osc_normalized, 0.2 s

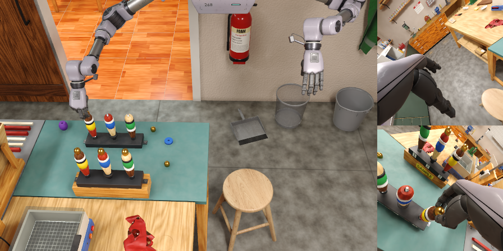R 407 -631 216, -15 -1 -99, 99 7 -15, 19, tips 9 29 124, 22 61 125, 5 64 125, -12 43 56, -28 40 51. L 418 341 433, 0 0 -100, -100 0 0, 96, tips 15 12 123, 26 -105 124, 5 -106 125, -16 -106 122, -40 -102 103. Base. Camera 1634 6 1482, -67 -9 -73, -8 100 -5

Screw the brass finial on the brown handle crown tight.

[0.000, 0.000, 0.000, 0.007, 0.001, -0.019, 0.92, 0.000, 0.000, 0.000, 0.000, 0.000, 0.000, 0.000, 0.000, 0.000, 0.000, 0.000, 0.000, 0.000, 0.000, 0.000, 0.000, 0.000, 0.000, 0.000, 0.000, 0.000, -1.00, 0.000, 0.000, 0.000, 0.000, 0.000, 0.000, 0.000, 0.000, 0.000, 0.000, 0.000, 0.000, 0.000, 0.000, 0.000, 0.000, 0.000, 0.000]
